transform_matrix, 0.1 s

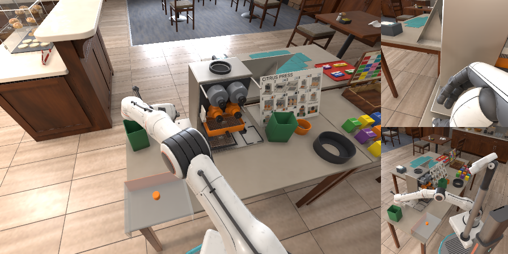R 661 569 107, 43 26 -86, 52 -86 0, 31, tips 21 41 177, 33 92 178, 9 93 178, -14 57 93, -30 56 84. Base. Camera 16 186 827, 63 23 -74, 34 -94 0
matrix: 0.740 0.517 0.430 0.661 0.445 -0.856 0.262 0.569 0.504 -0.002 -0.864 0.107; gripper: 0.031; thumb: 0.021 0.041 0.177; index: 0.033 0.092 0.178; middle: 0.009 0.093 0.178; ring: -0.014 0.057 0.093; little: -0.030 0.056 0.084
base: 0.000 0.000 0.000

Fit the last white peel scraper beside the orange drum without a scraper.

matrix: 0.740 0.517 0.430 0.661 0.446 -0.856 0.262 0.569 0.503 -0.002 -0.864 0.101; gripper: 0.030; thumb: 0.021 0.043 0.177; index: 0.033 0.090 0.178; middle: 0.009 0.091 0.178; ring: -0.015 0.057 0.093
